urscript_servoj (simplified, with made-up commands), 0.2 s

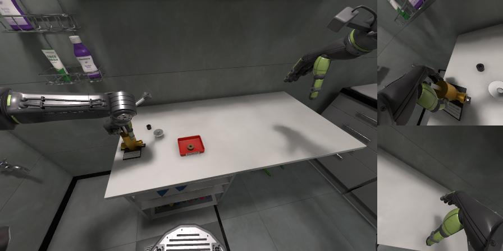R joints 100 66 -59 99 -99 98 -151, 475 -365 306, 0 0 -100, 100 0 0, 96, tips 15 -12 123, 21 106 124, 4 106 125, -13 107 122, -28 104 102. L joints 112 44 -116 114 70 -96 124, 474 255 94, 0 1 -100, -56 -83 0, 43, tips 15 -17 124, 24 -76 125, 6 -75 125, -10 -41 65, -21 -39 59. Torso joints 305. Camera 105 -3 494, 72 -1 -69, -2 -100 0
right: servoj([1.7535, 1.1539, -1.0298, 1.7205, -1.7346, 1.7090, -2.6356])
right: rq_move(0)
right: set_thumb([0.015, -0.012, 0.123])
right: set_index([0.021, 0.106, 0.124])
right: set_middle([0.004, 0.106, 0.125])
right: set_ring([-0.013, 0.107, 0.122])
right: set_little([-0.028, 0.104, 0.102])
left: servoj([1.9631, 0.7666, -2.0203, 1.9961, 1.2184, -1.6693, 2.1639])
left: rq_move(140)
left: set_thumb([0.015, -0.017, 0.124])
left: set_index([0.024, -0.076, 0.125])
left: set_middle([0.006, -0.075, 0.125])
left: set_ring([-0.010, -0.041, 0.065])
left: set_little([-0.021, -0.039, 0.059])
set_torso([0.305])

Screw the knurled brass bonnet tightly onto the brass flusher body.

left: servoj([2.0020, 0.9033, -2.0525, 2.1049, 1.0853, -1.4583, 1.8207])
left: rq_move(180)
left: set_thumb([0.015, -0.023, 0.123])
left: set_index([0.024, -0.070, 0.124])
left: set_middle([0.006, -0.071, 0.124])
left: set_ring([-0.010, -0.041, 0.063])
left: set_little([-0.020, -0.039, 0.056])
